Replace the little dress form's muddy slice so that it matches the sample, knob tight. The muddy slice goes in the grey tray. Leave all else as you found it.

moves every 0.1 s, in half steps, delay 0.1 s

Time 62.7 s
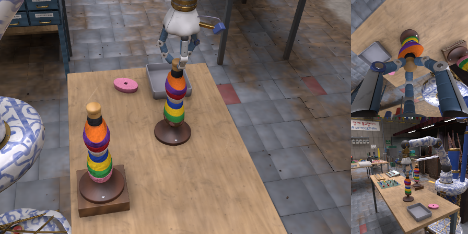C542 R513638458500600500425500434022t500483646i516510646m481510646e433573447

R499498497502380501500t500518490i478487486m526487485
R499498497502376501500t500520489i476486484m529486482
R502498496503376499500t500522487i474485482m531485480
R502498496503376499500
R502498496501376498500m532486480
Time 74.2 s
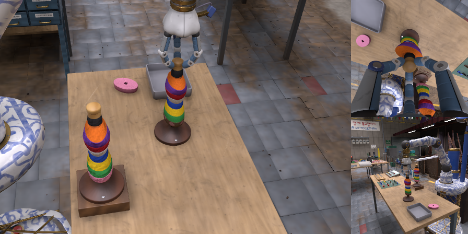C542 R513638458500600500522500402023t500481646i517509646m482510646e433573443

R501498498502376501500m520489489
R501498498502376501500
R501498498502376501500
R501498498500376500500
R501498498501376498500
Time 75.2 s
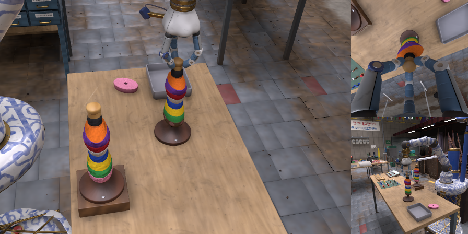C542 R512638458500600500563500578023t500480646i517509645m483510646e435573434

R503498499502376501500
R503498499503376499500
R503498499503376499500
R502498501500376500500
R502498501500376500500t500515492m518488489
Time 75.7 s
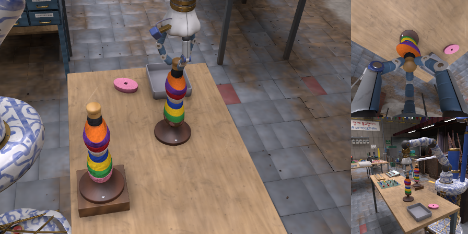C542 R512638458500600500457499590023t500481646i518509646m483510646e437573429

R502498501502376501500
R500496500502384501500t500511495i485493493m514490493
R500496500503428499500t500504499i495497498m505497498
R500498500501484498500t500499500i501500500m501500500
R500498500500550500500t500498500i502500500m500501500
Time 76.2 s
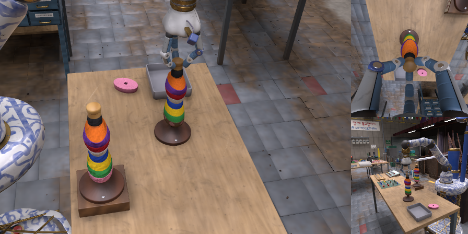C542 R513638458500600501403500525025t500480646i518510646m481511646e438574425

R500500500499598502500t500498500i502500500m499501500
R500500500497620501500t500498500i502501500
R500500500498622499500t500495500i504503500m496502499
R499500502498624499500t500495500i504503500m496502500
R500500500500624500500t500496500i503503500
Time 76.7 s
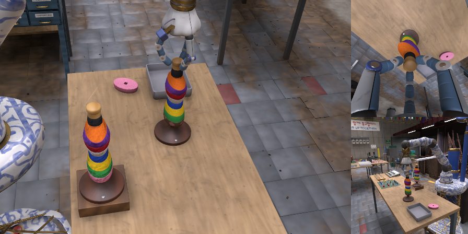C542 R513638458500600500460500592033t500476646i522511646m479513646e437573429

R500498500500624500500t500498500
R500498500497622501500
R500500500497622501500t500499500m499500500
R500502500500624500500e498500510
R498500499500624500500
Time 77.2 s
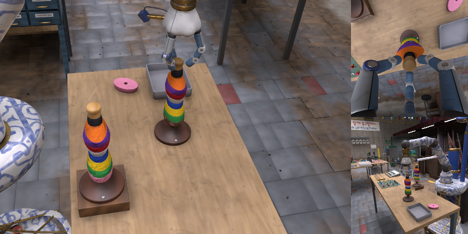C542 R513638458500600500565500576039t500473646i524514646m476514646e435573434

R499498497498624499500
R500500500498622499500
R500500500500622500500
R500500500500624500500
R500500500497624501500
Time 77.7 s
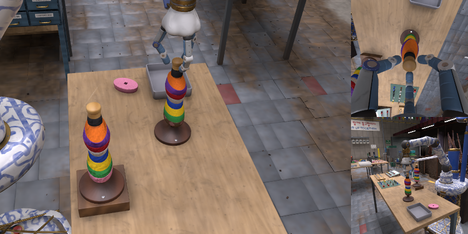C542 R513638458500600501597500475039t500472646i524514646m476514646e434572437

R499500502497622501500
R500498500498622499500
R500498500498624499500
R500500500500624500500
R500500500498624499500
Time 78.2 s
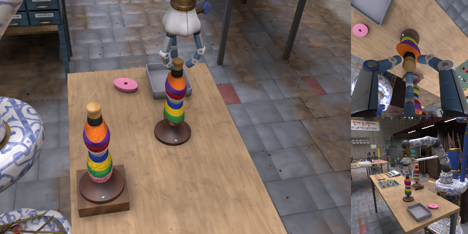C542 R513638458500600500520500402039t500472646i524514646m476514646e433573442

R500500500498622499500t500502500i498499500m502499500
R500500500498622499500t500507500i493496500m507496500
R500500500500616500500t500511500i490495500m510494500
R498500499500574500500t500511500i490494500m510494500
R500498500500528500500t500500499i498499498m503498498
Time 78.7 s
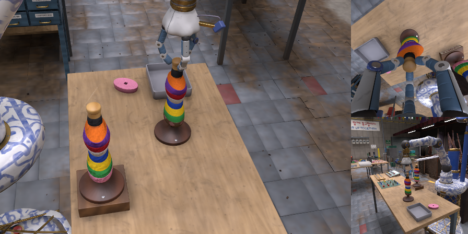C542 R513638458500600501425501434026t500480647i519510647m481511647e432573447

Rt500505496i490495494m509494494
Rt500512492i482492488m517489488
R500500500500492500500t500514493i481490489m520488488
R500498500500450500500i482491490
R500498500500404500500
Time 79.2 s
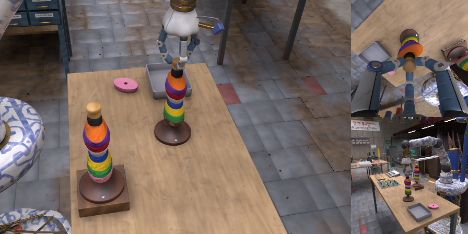C542 R513638458500600501425500434023t500481645i517509645m482510646e432573447

R500498500500380500500e504494476
R500498500502376501500
R498498499502376501500
R498498499503376499500
R500498500503376499500
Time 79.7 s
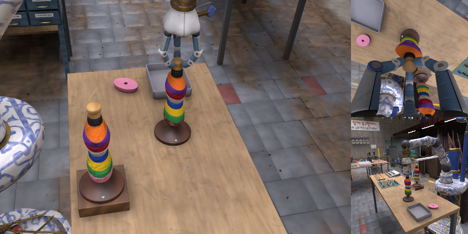C542 R513638458500600500522500402023t500481645i517509645m482510646e433572442

R501498498502376501500
R501498498502376501500
R501498498502376501500
R501498498503376499500
R501498498503376499500
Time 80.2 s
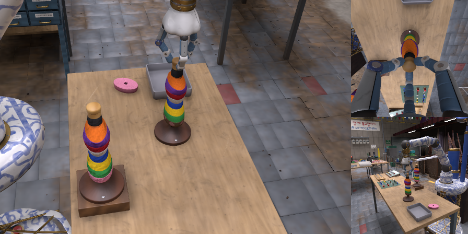C542 R512638458499600500597501477023t500480645i517509645m482510646e434572438

R501498498500376500500
R501498498500376500500
R501498498502376501500
R501498498502376501500
R503498499502376501500
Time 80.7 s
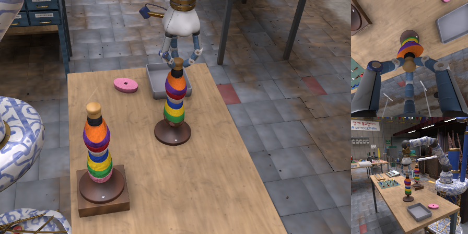C542 R512638458500600500563500578023t500480645i517509645m483510646e435572434

R503498499502376501500
R503498499502376501500
R501498498503376499500
R501498498503376499500
R502498501500376500500e509508478
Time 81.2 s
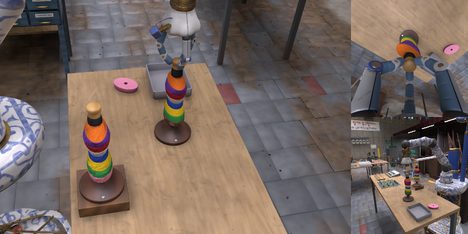C542 R512638458500600501457499590023t500481645i517509645m483510646e436573430

R502498501500376500500
R502498501502384501500t500509496i486494493m514491492
R500498500502428501500t500503499i495498498m505497498
R500498500500486500500t500499500i501500500m499500500
R500498500500550500500t500498500i501500500m499500500
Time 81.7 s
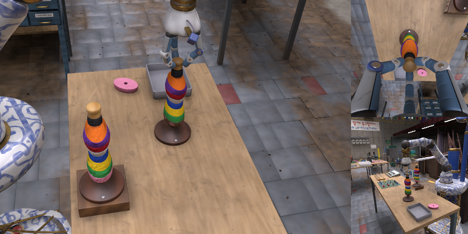C542 R512638458499600500403499525025t500480645i517510646m482511646e439575425

R500498500500596500500t500498500i502500500m499500500
R500500500498618499500t500498500i501501500m499501500
R499500502498624499500t500497500i503502500m497502500
R500500500498624499500t500498500
R500500500500624500500
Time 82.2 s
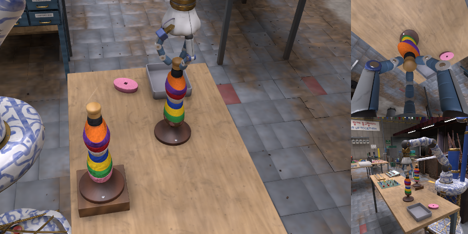C542 R513638458500600500460500592031t500477645i521511646m479513646e437573429

R500498500500624500500t500498501i502502500m498501500
R500498500499622502500t500497501
R500498500497622501500t500497501
R500500500497624501500i501501501m499500500
R500500500498624499500
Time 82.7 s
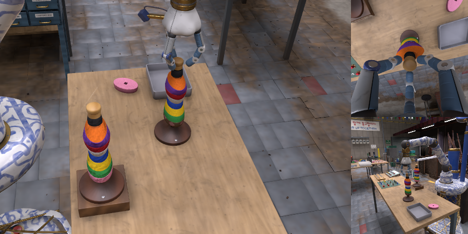C542 R513638458500600500565500576037t500473646i523513646m477514646e435573434

R500500500498622499500t500499500
R500500500500622500500
R500500500500624500500
R500498500498624499500
R500498500498624499500
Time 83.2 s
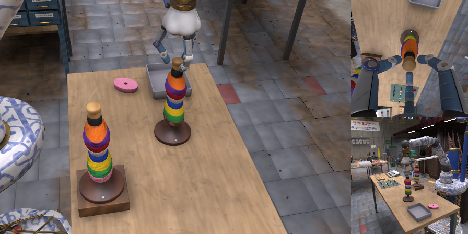C542 R513638458500600500597500475039t500472646i524514647m476514647e434572438

R498500499498624499500e496500509
R498500499500622500500
R500498500500622500500
R500498500498624499500
R500500500497624501500
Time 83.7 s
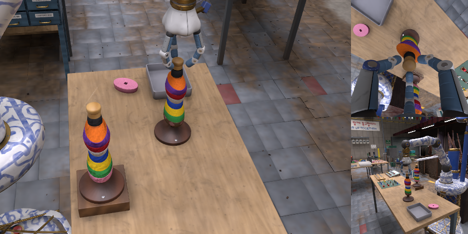C542 R513637458500600501520501402039t500472646i524514647m476514647e433572442

R500500500499622502500t500502500i497498500m502499500
R500500500498622499500t500508500i492496500m507496500
R500500500498616499500t500511500i489494500m510494500
R499498502498574499500t500511500i493496500m510494500
R500498500500528500500t500502499i494497497m505497498
